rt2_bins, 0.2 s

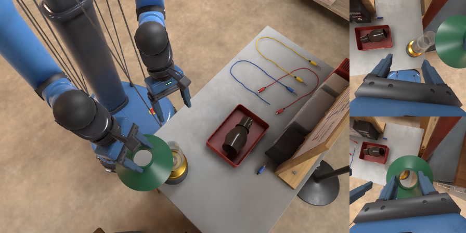R 497 -156 342, 44 23 -87, 47 -88 1, 55. L 442 3 308, 44 -9 -89, -19 -98 0, 79. Base. Camera 673 -204 967, -29 27 -92, 67 74 0

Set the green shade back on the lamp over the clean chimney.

0 135 161 129 127 129 147 116 109 154 128 128 128 135 37 128 128 128
